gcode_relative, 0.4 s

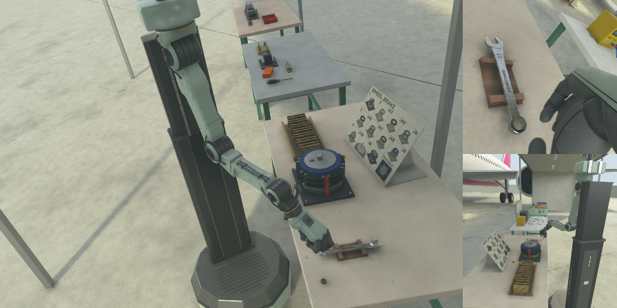R 593 208 65, -1 -2 -100, 88 47 -2, 14, tips 22 33 129, 23 80 130, 8 52 90, -13 48 79. Base. Camera 1421 -209 1156, -81 18 -56, 34 92 -19

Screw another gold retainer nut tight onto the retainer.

G91 G1 X75.0 Y-27.8 Z-23.4 A0.8 B-0.3 C-10.6 S14.2
